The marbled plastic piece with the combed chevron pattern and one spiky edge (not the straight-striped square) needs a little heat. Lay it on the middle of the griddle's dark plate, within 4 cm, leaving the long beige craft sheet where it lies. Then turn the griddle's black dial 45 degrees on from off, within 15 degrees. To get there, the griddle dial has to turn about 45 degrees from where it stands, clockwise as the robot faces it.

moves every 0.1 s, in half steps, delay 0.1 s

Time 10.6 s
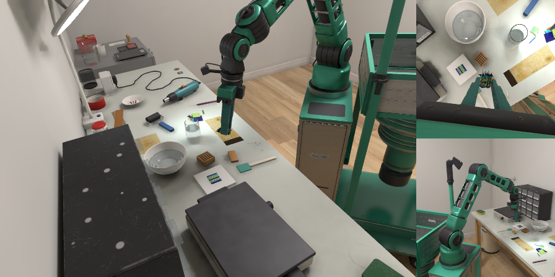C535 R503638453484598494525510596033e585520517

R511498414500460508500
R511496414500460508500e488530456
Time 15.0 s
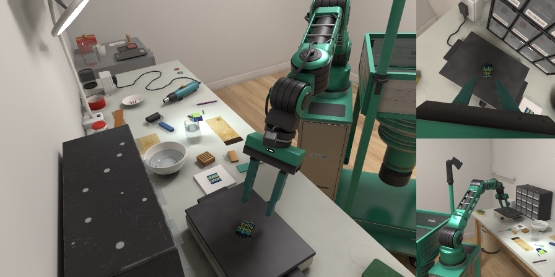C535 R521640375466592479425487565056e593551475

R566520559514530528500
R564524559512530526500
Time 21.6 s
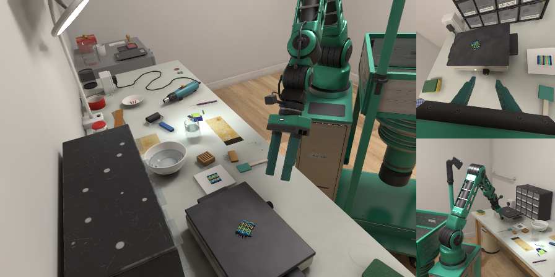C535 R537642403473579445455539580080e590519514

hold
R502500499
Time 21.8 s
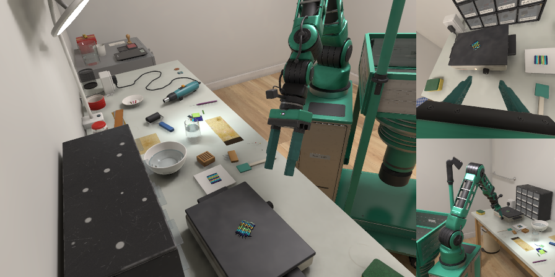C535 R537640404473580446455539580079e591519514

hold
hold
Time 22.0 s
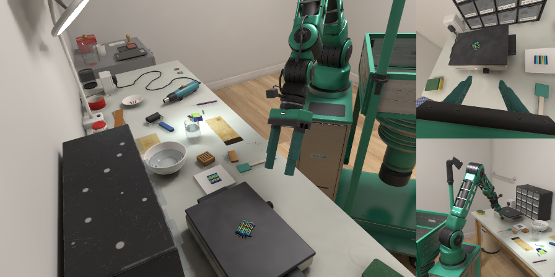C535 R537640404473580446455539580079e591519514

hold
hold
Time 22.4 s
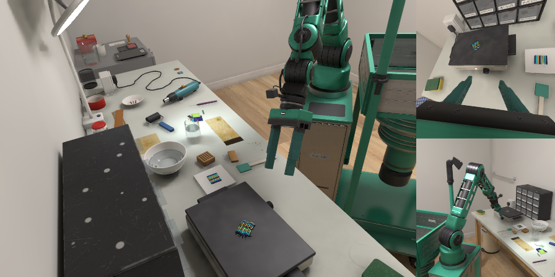C535 R537640404473580446455539580079e591519514

hold
hold
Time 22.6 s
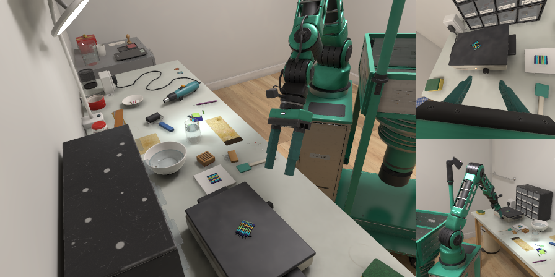C535 R537640404473580446455539580079e591519514

done
